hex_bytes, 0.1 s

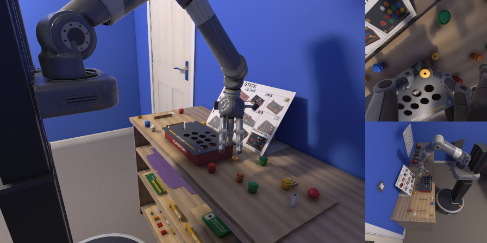R 188 381 795, 0 100 0, -15 0 -99, 33, tips 0 -30 175, 30 123 158, 0 27 178, -30 124 158. Base. Camera 477, 0 36 93, 100 -1 0

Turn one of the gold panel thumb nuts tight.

8097F67FC7F27E554FC8B800800800800800800800800800800800800800800800
